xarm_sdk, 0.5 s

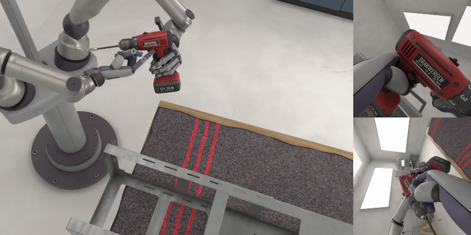R 435 176 502, -38 85 36, 74 52 -43, 0, tips 36 86 104, 29 124 133, 6 28 83, -11 24 77. L 529 185 447, 8 -99 -7, -89 -4 -45, 0, tips 16 -46 134, 23 -54 138, 6 -49 135, -12 -54 132. Camera 1069 -342 1399, -32 40 -86, 72 69 6
right.set_servo_cartesian([434.7, 176.0, 501.9, -49.8, -55.6, -10.7])
right.set_gripper_position(0)
right.move_thumb(35.6, 86.0, 103.5)
right.move_index(29.4, 124.5, 133.3)
right.move_middle(5.5, 27.7, 83.4)
right.move_ring(-10.5, 24.3, 77.2)
left.set_servo_cartesian([528.9, 185.0, 446.7, -98.2, -62.8, -168.3])
left.set_gripper_position(0)
left.move_thumb(16.3, -46.2, 133.8)
left.move_index(22.6, -53.6, 137.5)
left.move_middle(5.5, -48.9, 135.1)
left.move_ring(-12.1, -54.5, 132.0)

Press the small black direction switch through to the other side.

right.set_servo_cartesian([448.0, 138.2, 510.0, -53.7, -39.5, -4.9])
right.move_thumb(35.5, 86.0, 103.5)
right.move_index(29.1, 122.0, 133.5)
right.move_middle(5.5, 28.0, 83.1)
right.move_ring(-10.6, 24.3, 77.0)
left.set_servo_cartesian([529.4, 181.2, 448.2, -102.2, -63.5, -164.5])
left.move_thumb(21.1, -77.0, 117.9)
left.move_index(20.6, -30.4, 125.5)
left.move_middle(5.5, -41.9, 131.1)
left.move_ring(-12.4, -52.9, 131.4)
